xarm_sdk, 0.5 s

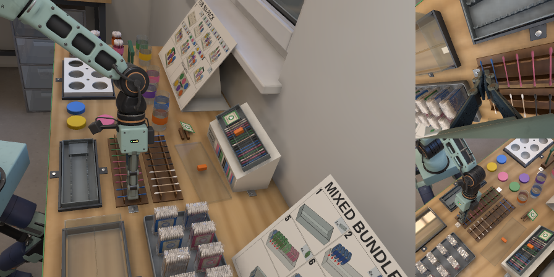R 423 -12 32, 10 -32 -94, -26 91 -34, 1. Camera 480 -592 701, 13 77 -63, 98 -2 18
arm.set_servo_cartesian([422.6, -12.5, 31.7, -160.3, 0.5, -164.1])
arm.set_gripper_position(4)

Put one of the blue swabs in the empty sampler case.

arm.set_servo_cartesian([422.8, -12.7, 31.2, -160.3, 0.5, -164.1])
arm.set_gripper_position(0)
